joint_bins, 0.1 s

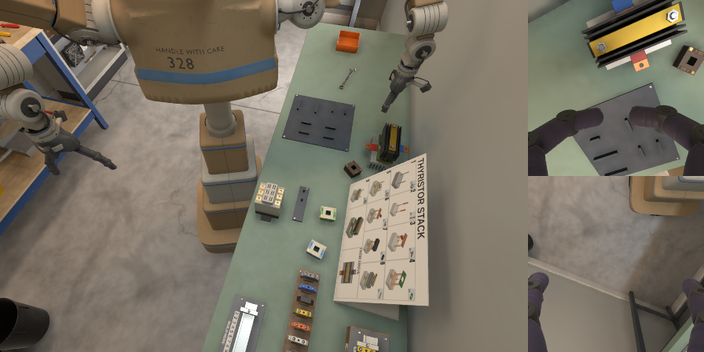R joints -32 140 24 126 -50 22 69, 313 -352 290, 0 0 -100, 0 100 0, 126, tips 0 -74 146, 0 74 147. L joints 23 124 -67 117 -43 12 -128, 117 598 210, -1 1 -100, 72 -69 -1, 22, tips 0 20 130, 0 -19 131. Torso joints 669. Base. Camera 773 87 918, -51 6 -86, 12 99 -1

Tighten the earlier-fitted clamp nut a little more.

128 128 128 128 128 128 128 255 128 128 128 128 128 128 128 128 129 129 128 128 129 45 128 128 128 128 128 128 128 128 128 128
